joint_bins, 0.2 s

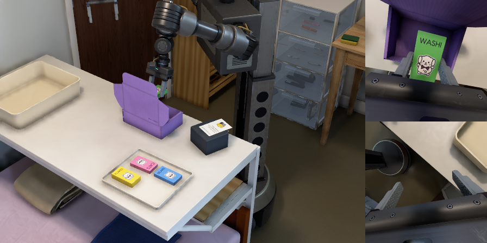R joints 134 29 -126 86 -65 48 -120, 568 -237 1138, 0 27 -96, 100 -1 0, 110. L joints 121 12 -117 136 -71 1 65, 421 177 959, 24 19 -95, 60 -80 -1, 53. Torso joints 691. Base. Camera 819 2009 2124, -22 -79 -58, -96 27 0

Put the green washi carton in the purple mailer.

127 127 127 126 128 129 127 255 112 126 121 104 128 118 108 118 128 128 128 128
